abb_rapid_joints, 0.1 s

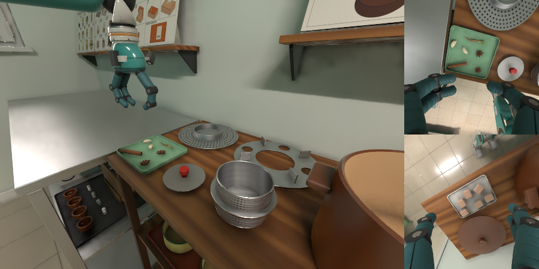R joints 86 100 -78 116 103 -81 -29, 369 -393 200, 0 0 -100, 43 90 0, 126, tips 0 -75 146, 12 74 147, -12 74 147. L joints 27 92 -18 107 -87 88 -55, 371 463 156, 1 -1 -100, 20 -98 1, 49, tips 0 34 131, 12 -33 132, -12 -33 132. Torso joints 482. Base. Head 42 25. Camera 177 61 271, 67 60 -42, 67 -74 0
T_ROB_R: MoveAbsJ [85.7,99.7,-78.0,116.4,102.5,-80.9,-29.2], vmax, fine, tool0;
T_ROB_R: g_MoveTo 126.1;
T_ROB_R: Set_thumb [0.0,-74.9,145.6];
T_ROB_R: Set_index [11.5,73.7,146.7];
T_ROB_R: Set_middle [-11.5,73.7,146.7];
T_ROB_L: MoveAbsJ [26.9,92.4,-17.9,106.7,-87.0,88.2,-54.7], vmax, fine, tool0;
T_ROB_L: g_MoveTo 49.4;
T_ROB_L: Set_thumb [0.0,33.8,131.2];
T_ROB_L: Set_index [11.5,-32.7,131.8];
T_ROB_L: Set_middle [-11.5,-32.7,131.8];
Set_torso [482.5];
Set_base [0.0,0.0,0.0];
Set_head [41.9,25.1];

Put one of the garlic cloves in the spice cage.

T_ROB_R: MoveAbsJ [85.7,99.6,-78.0,116.4,102.5,-81.0,-29.2], vmax, fine, tool0;
T_ROB_R: Set_index [11.5,73.6,146.8];
T_ROB_R: Set_middle [-11.5,73.6,146.8];
T_ROB_L: MoveAbsJ [27.8,88.3,-21.2,103.3,-91.5,87.3,-45.4], vmax, fine, tool0;
T_ROB_L: g_MoveTo 42.7;
T_ROB_L: Set_thumb [0.0,31.8,130.2];
T_ROB_L: Set_index [11.5,-31.7,130.8];
T_ROB_L: Set_middle [-11.5,-31.7,130.8];
Set_base [0.0,-0.1,0.0];
